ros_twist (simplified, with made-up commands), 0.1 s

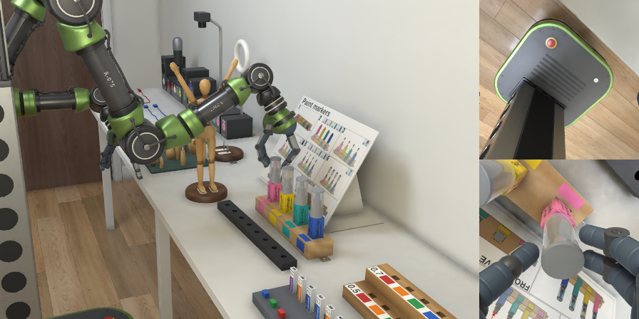R 582 -250 153, -4 4 -100, -74 67 6, 32, tips 0 -25 145, 12 24 146, -12 25 146. L 236 160 31, 0 0 -100, 57 -82 0, 126, tips 0 75 145, 12 -74 147, -12 -74 147. Base. Camera -85 -1582 697, 36 87 -34, 92 -38 1

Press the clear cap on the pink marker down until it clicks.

right_twist: {linear: {x: 0.000, y: 0.000, z: 0.000}, angular: {x: 0.00, y: 0.00, z: 0.00}}
right_gripper: {position: 0.039}
right_thumb: {thumb_x: 0.000, thumb_y: 0.000, thumb_z: 0.000}
right_index: {index_x: 0.000, index_y: 0.000, index_z: 0.000}
right_middle: {middle_x: 0.000, middle_y: 0.000, middle_z: 0.000}
left_twist: {linear: {x: 0.000, y: 0.000, z: 0.000}, angular: {x: 0.00, y: 0.00, z: 0.00}}
left_gripper: {position: 0.126}
left_thumb: {thumb_x: 0.000, thumb_y: 0.000, thumb_z: 0.000}
left_index: {index_x: 0.000, index_y: 0.000, index_z: 0.000}
left_middle: {middle_x: 0.000, middle_y: 0.000, middle_z: 0.000}
cmd_vel: {linear: {x: 0.000, y: 0.000}, angular: {z: 0.00}}
